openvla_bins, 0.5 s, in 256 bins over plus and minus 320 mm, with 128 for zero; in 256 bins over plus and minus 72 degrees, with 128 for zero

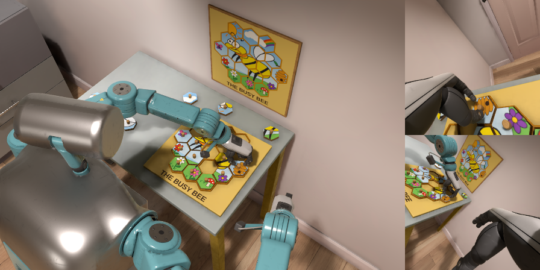R 196 231 954, 5 59 80, 40 -75 53, 96, tips 15 -12 123, 21 106 124, 4 106 125. L 127 95 1227, 6 60 80, -99 -5 11, 13, tips 15 -27 124, 16 -66 125, 6 -43 71. Base. Camera 1104, -5 -60 -80

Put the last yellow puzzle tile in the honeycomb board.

128 128 128 128 128 128 255 128 128 128 128 128 128 128 128 128 128 124 122 128 128 128 34 128 128 128 128 128 128 128 128 129 128 128 128
